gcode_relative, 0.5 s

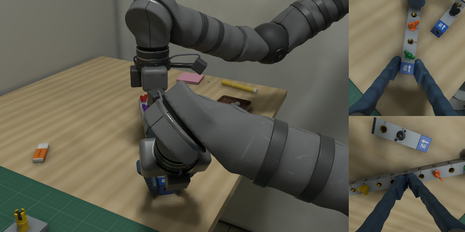R 629 -117 844, 0 0 -100, 2 100 0, 4. L 624 24 820, 2 -58 -81, -100 -4 0, 24. Camera 686 507 1207, -14 -88 -46, -99 15 1

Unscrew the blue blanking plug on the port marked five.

T1 G91 G1 X0.0 Y0.0 Z0.0 A0.0 B0.1 C60.0 S0.0
T2 G91 G1 X0.0 Y0.0 Z0.0 A0.0 B0.0 C0.0 S0.0
